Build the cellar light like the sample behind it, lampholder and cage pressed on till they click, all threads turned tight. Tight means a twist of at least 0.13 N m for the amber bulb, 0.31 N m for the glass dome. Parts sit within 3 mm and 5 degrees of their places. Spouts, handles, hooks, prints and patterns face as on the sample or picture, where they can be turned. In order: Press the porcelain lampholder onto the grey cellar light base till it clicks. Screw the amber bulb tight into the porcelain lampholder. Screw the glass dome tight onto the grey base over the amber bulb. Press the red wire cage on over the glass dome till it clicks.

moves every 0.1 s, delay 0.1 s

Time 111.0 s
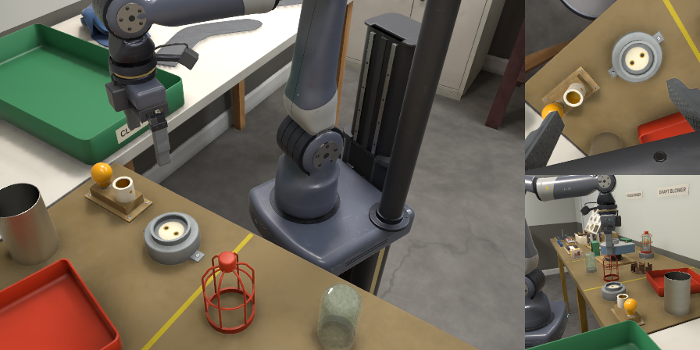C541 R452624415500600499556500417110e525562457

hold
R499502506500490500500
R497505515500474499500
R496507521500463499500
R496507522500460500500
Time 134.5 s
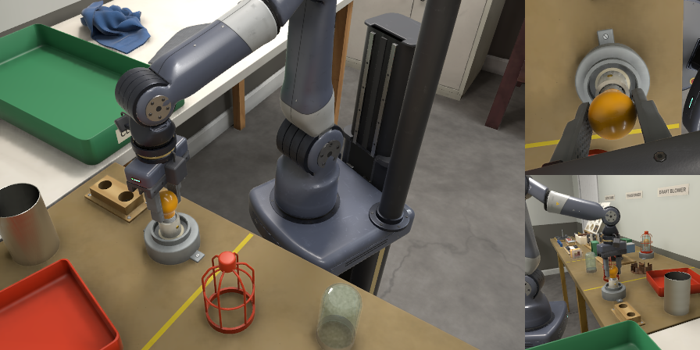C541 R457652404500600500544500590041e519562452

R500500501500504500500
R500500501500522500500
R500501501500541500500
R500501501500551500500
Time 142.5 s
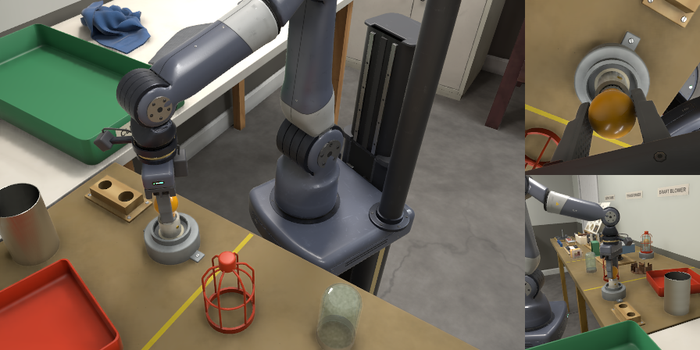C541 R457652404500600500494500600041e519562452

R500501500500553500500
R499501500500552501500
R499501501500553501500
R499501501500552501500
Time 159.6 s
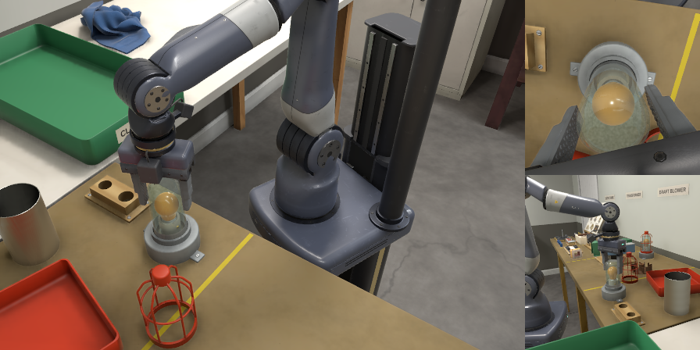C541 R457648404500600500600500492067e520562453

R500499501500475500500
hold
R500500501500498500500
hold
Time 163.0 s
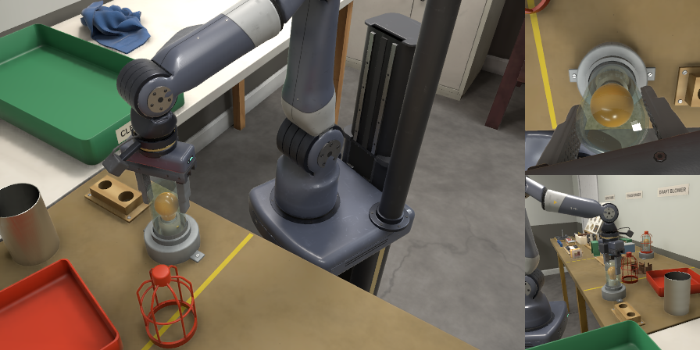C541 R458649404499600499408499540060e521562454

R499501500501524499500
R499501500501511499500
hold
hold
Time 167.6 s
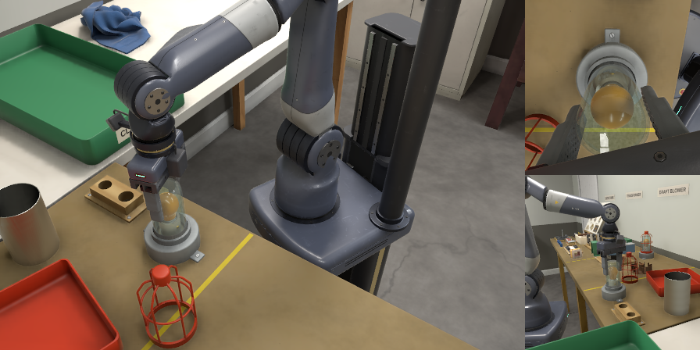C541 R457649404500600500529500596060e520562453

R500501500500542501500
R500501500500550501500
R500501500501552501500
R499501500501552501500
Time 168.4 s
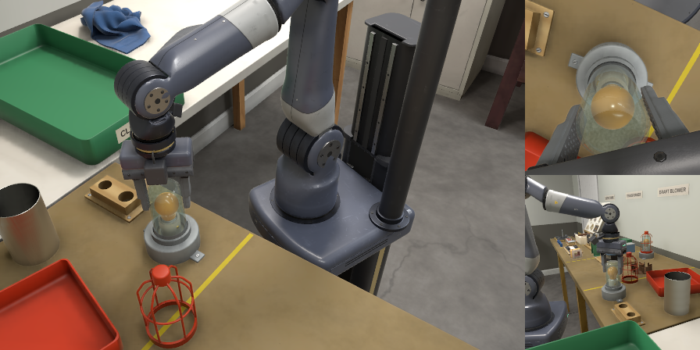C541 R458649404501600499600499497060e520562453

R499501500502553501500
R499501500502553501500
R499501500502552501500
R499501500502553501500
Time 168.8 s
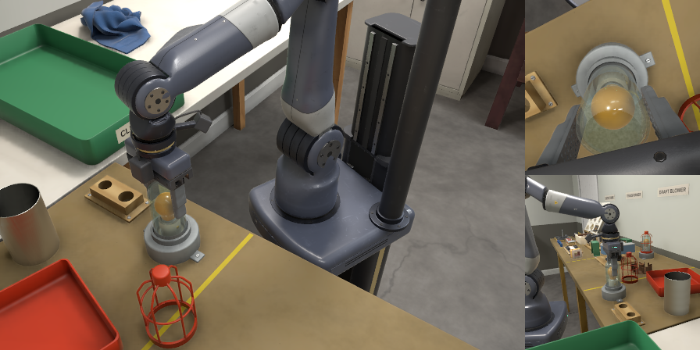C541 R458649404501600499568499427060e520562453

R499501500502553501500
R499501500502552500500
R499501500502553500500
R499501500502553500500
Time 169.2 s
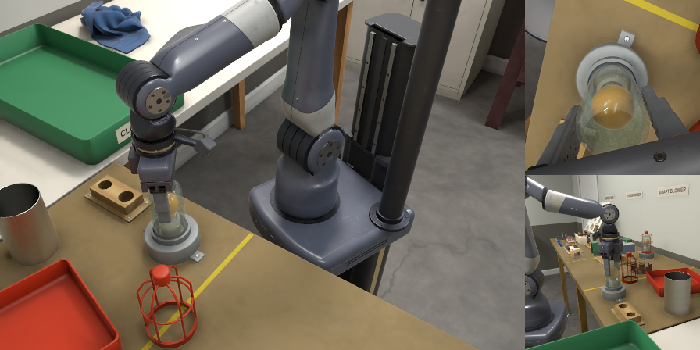C541 R458650404500600498496498400060e520562453

R499501500502551500500
R499502500502552500500
R499502501502551499500
R499501501502543499500
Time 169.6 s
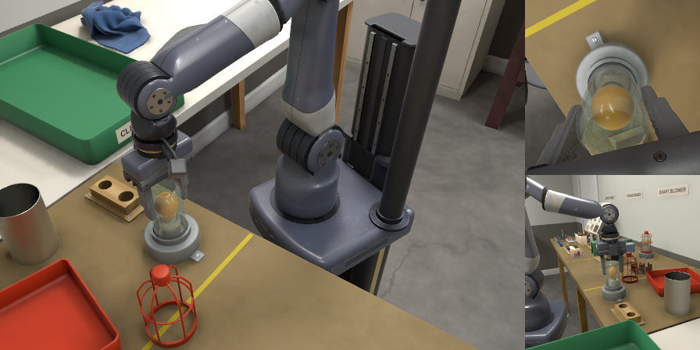C541 R458650404499600498426498433060e520562453

R499501501502533499500
R499501500501520499500
R499501500501509500505
hold
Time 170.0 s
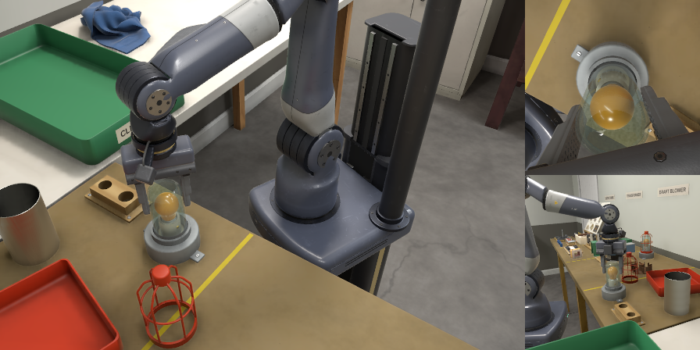C541 R458650404500600499404499472060e520562453

hold
hold
hold
R499501500501504500514
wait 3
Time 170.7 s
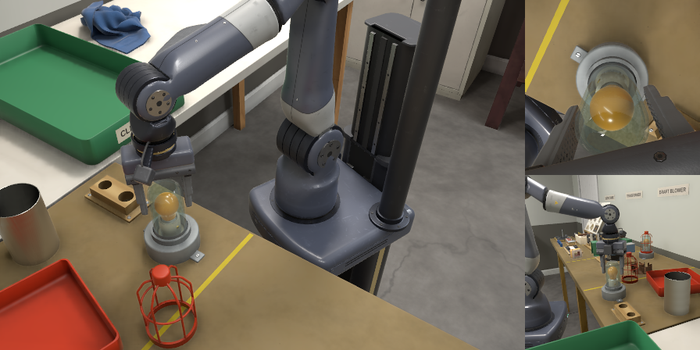C541 R457650404500600500403500474070e520562453

hold
hold
R500486501
R500472500
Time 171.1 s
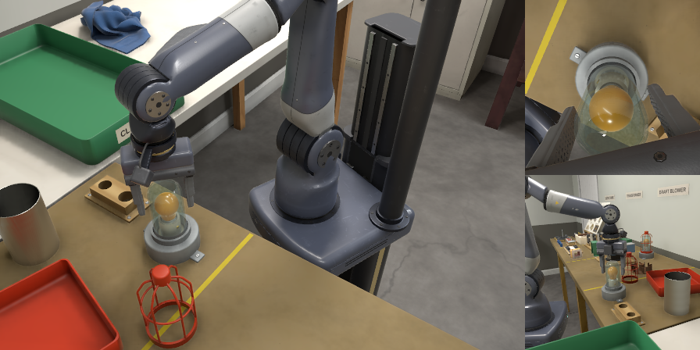C541 R457650404500600500403500476073e520562453

R501463499
R501461496
R502467486
R503477474500500499495
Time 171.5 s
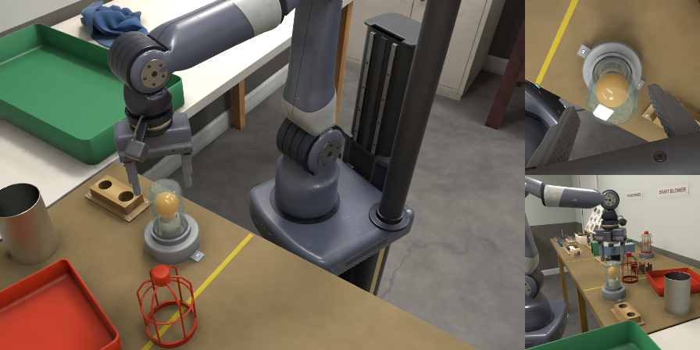C541 R458636403499600500403500476073e522562455

R504489462
R506497454500500500500
R507503452500500500495
R507506450
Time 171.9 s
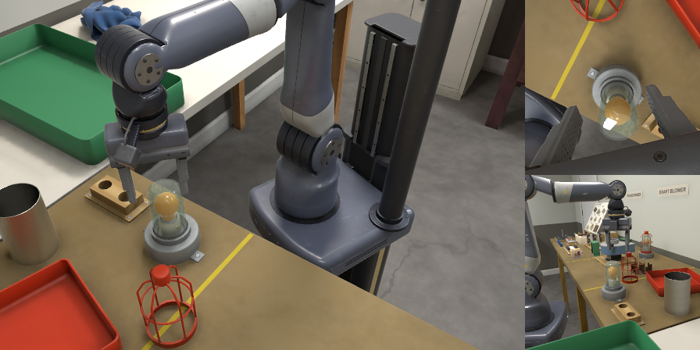C541 R459629388500600501403500476068e517563448

R506508453499500500495
R506509456
R504510467499500500495
R502511479
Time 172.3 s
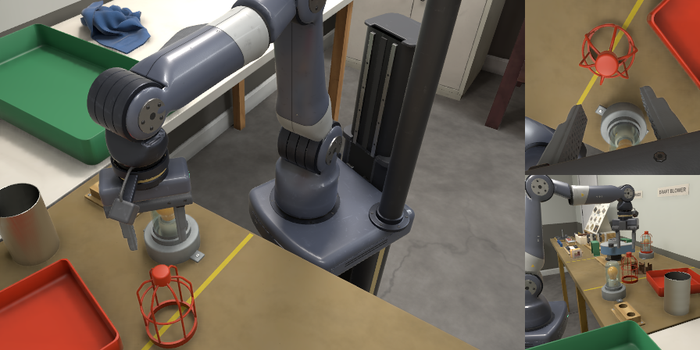C541 R462633366500600501403500476058e510566435

R501506491500500500497
hold
hold
hold
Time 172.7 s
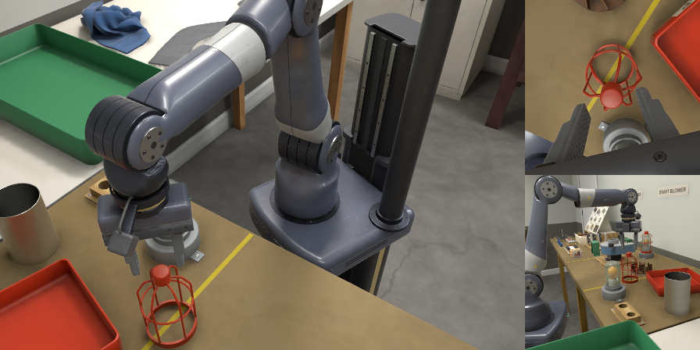C541 R463636360500600501403500476050e508568430

R500500501
R500501501499497500500
R500507501499480500500
R501513501500464500500
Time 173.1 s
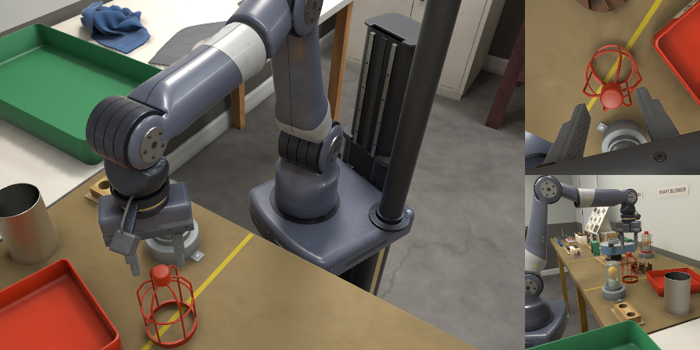C541 R463636360500600500404500470050e508567431

R501516500500467500500
R500514500500479500460
R500508501500490500460
R500502502500497500460
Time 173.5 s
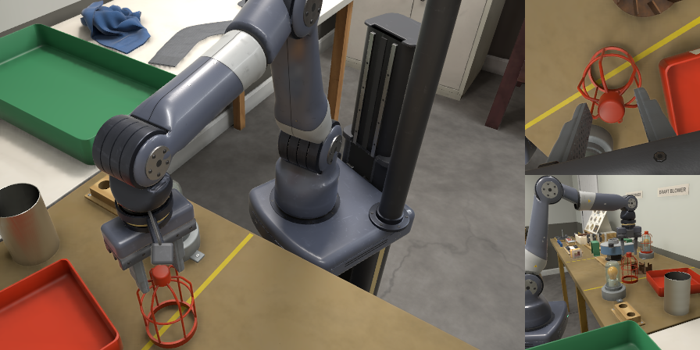C541 R463643360500600500424500435042e508568430

R500499502500500500462
hold
hold
hold
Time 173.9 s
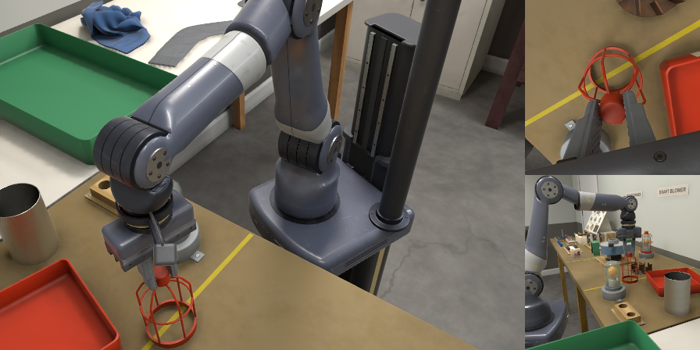C541 R463643360500600500425500434025e508568430

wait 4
R501499502
hold
hold
hold
R500483501500499500500
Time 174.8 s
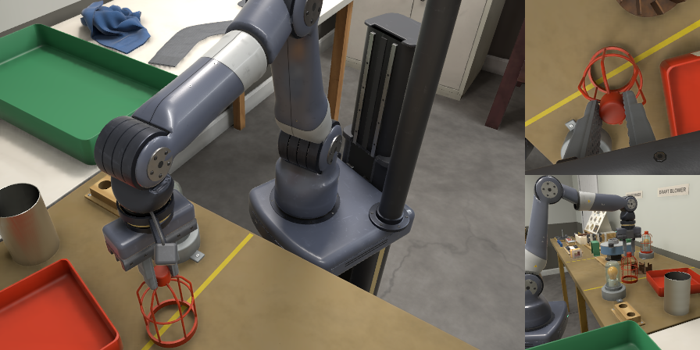C541 R463643360500600500425500434025e508568430

R499466502499497500500
R499453505499496500500
R499448509500495500500
R498447515500494500500
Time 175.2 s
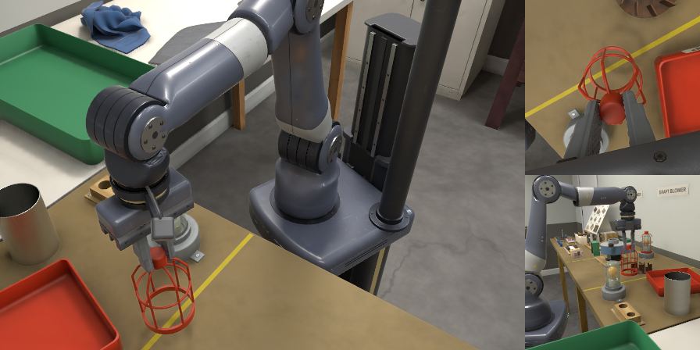C541 R463630361500600500427500431025e509567432

R497449523500494500500
R496458533500495500500
R495469541500495500500
R493480548500495499500
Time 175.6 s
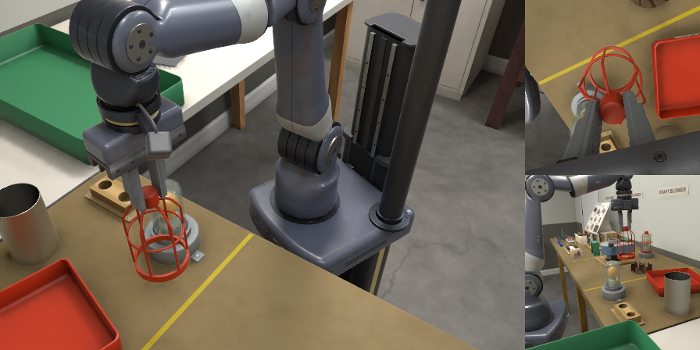C541 R462609371500600500434499425025e511565438

R493486553501495499500
R493491553501495500500
R493494551500495500500
R495500539500496500500
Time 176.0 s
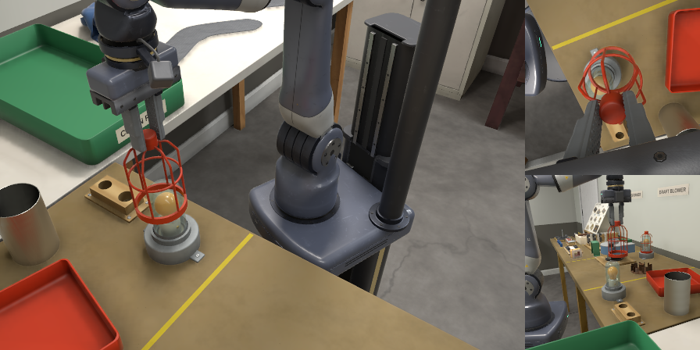C541 R459603392500600500440500420025e518563450

R497506525500497500500
R498506512
hold
hold
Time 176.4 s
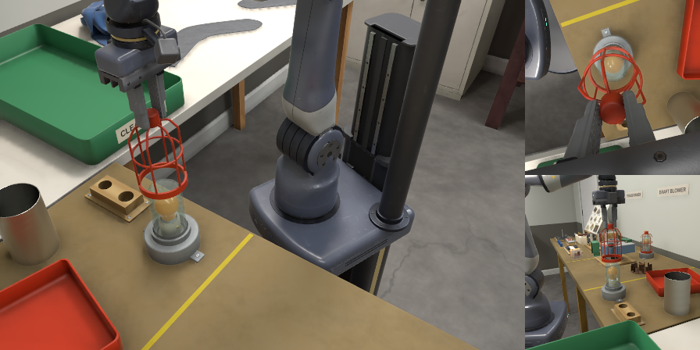C541 R458604404500600499443500418025e523562455

hold
hold
hold
R500500500
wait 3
R500511500
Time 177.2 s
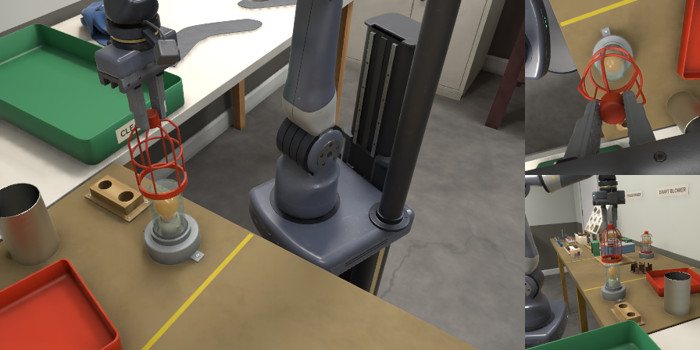C541 R458604404500600500443500418025e523562455

R500523500
R500530501501499501500
R499532501
R500534501
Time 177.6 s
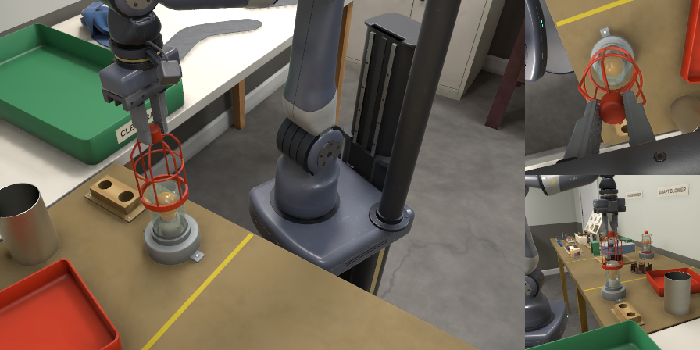C541 R457613404500600500444500417025e524562456

R500533501
R500528501
R500521501
R500514501
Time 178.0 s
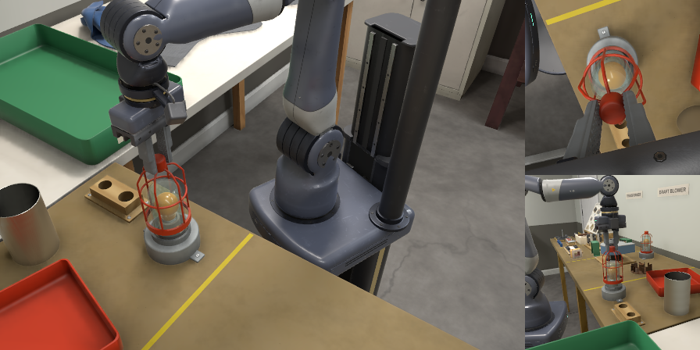C541 R457627404499600501444500417025e524562456

R500509501
R500507501
R500507501
R500508500
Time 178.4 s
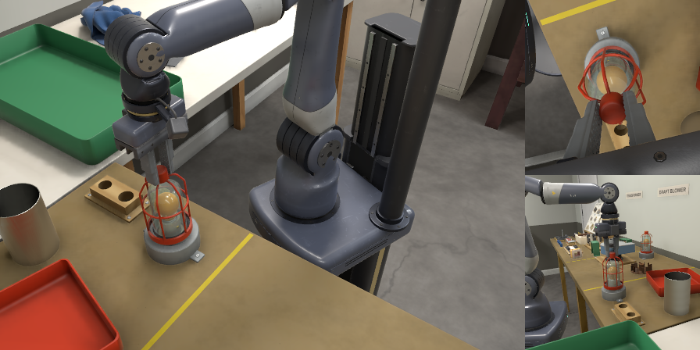C541 R457632404499600500444500417025e523562455

R500509501
R500510501
R498512501
R498515501
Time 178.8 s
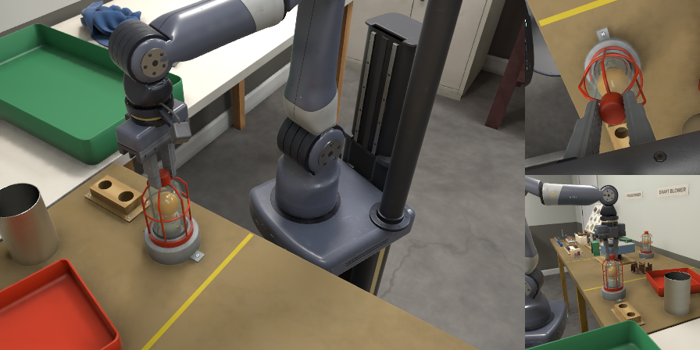C541 R458634404499600500444500417025e523562455

R498516501
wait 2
R498510501
R499504501
R499501501500500499500
R499499501
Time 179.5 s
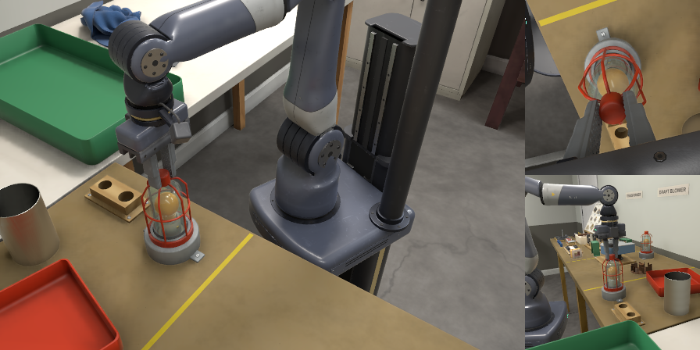C541 R458634404499600500444500417025e523562456

R499498501
hold
hold
R499499501500500499516
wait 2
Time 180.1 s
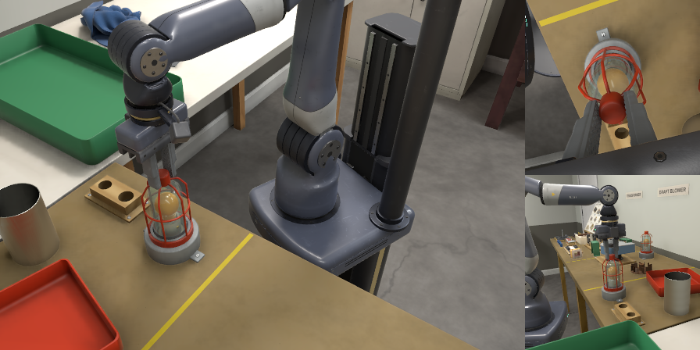C541 R458634404500600500444500417035e523562455

hold
hold
hold
R500492500
R500479500
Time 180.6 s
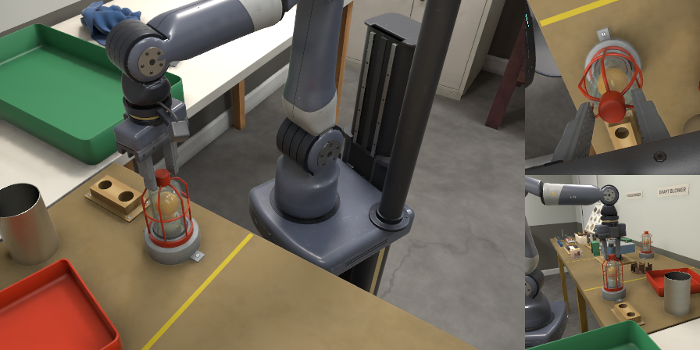C541 R458633404500600500444500417041e523562455

R503467503500500500529
R507460507
R510461509
R511471509
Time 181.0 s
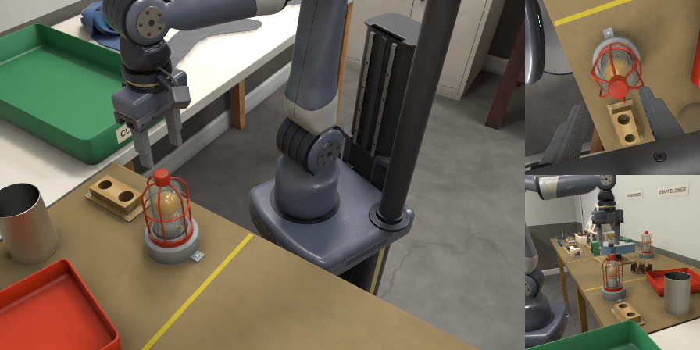C541 R460619406500600500444500417060e525562457

R508484507
R503494504
R500499501
R500500500
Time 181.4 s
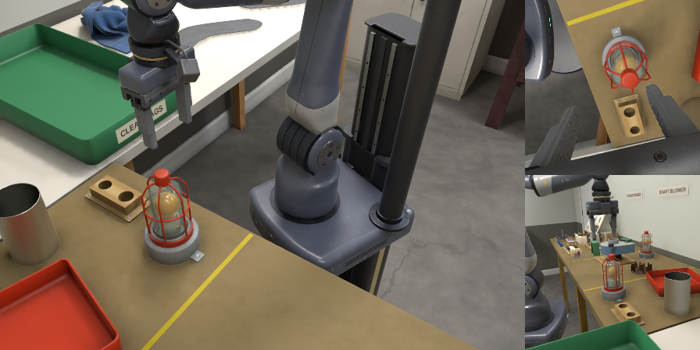C541 R463612408500600500444500417070e528562460

hold
hold
hold
hold
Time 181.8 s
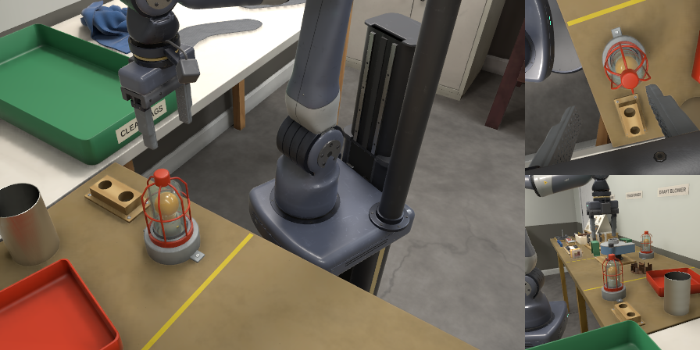C541 R463612408500600500444500417070e528562460

hold
hold
hold
hold
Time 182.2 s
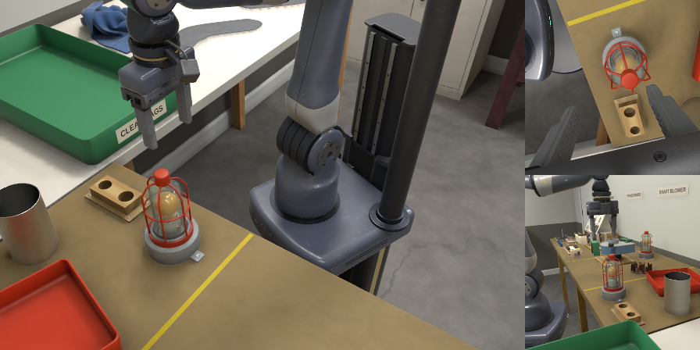C541 R463613408500600500444500417070e528562460

done
